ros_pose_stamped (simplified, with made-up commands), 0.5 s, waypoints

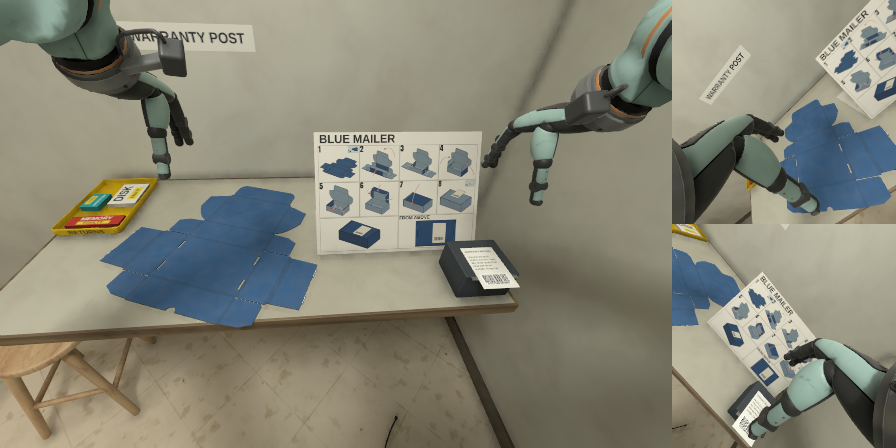R 460 -322 329, 0 0 -100, 100 0 0, 81, tips 13 -10 103, 18 89 104, 3 90 105. L 545 127 350, -1 0 -100, -100 1 1, 81, tips 13 10 103, 18 -89 104, 3 -90 105. Base. Head -10 30. Camera 173 -17 518, 75 -15 -64, -18 -98 3
right_pose: {position: {x: 0.4598, y: -0.3216, z: 0.3288}, orientation: {x: -0.707, y: -0.707, z: 0.001, w: 0.002}}
right_gripper: {position: 0.0806}
right_thumb: {thumb_x: 0.0126, thumb_y: -0.0103, thumb_z: 0.1033}
right_index: {index_x: 0.0178, index_y: 0.0890, index_z: 0.1043}
right_middle: {middle_x: 0.0034, middle_y: 0.0896, middle_z: 0.1053}
left_pose: {position: {x: 0.5446, y: 0.1274, z: 0.3496}, orientation: {x: 0.703, y: -0.711, z: -0.004, w: 0.004}}
left_gripper: {position: 0.0806}
left_thumb: {thumb_x: 0.0127, thumb_y: 0.0103, thumb_z: 0.1033}
left_index: {index_x: 0.0178, index_y: -0.0890, index_z: 0.1043}
left_middle: {middle_x: 0.0034, middle_y: -0.0895, middle_z: 0.1052}
base: {forward: 0.0000, left: 0.0000, turn_left: 0.000}
head: {pan: -0.179, tilt: 0.524}

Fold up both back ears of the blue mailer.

right_pose: {position: {x: 0.4599, y: -0.3209, z: 0.3292}, orientation: {x: -0.707, y: -0.707, z: 0.001, w: 0.002}}
left_pose: {position: {x: 0.6031, y: 0.2070, z: 0.1774}, orientation: {x: 0.467, y: -0.882, z: -0.002, w: 0.060}}
